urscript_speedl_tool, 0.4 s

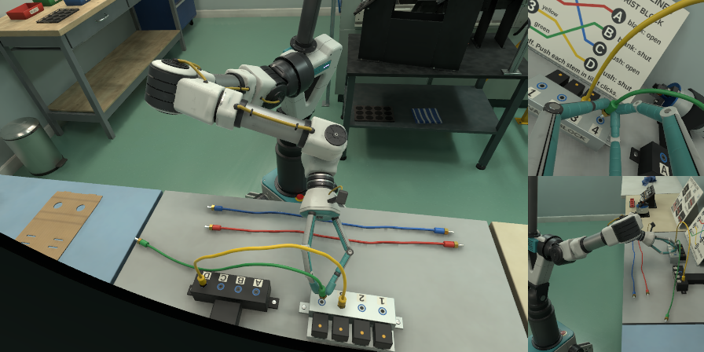R 57 618 300, -11 42 -90, -99 0 12, 7, tips 0 -17 199, 2 4 195, -7 3 198. Base. Camera 712, -6 70 71, 100 8 0

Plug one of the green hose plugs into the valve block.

speedl(in_tool([-0.001, -0.002, 0.001, 0.00, 0.00, 0.00]), a=5)
rq_move(230)
set_thumb([0.000, 0.000, 0.000])
set_index([0.000, 0.000, 0.000])
set_middle([0.000, 0.000, 0.000])
set_base([0.000, 0.000, 0.000])
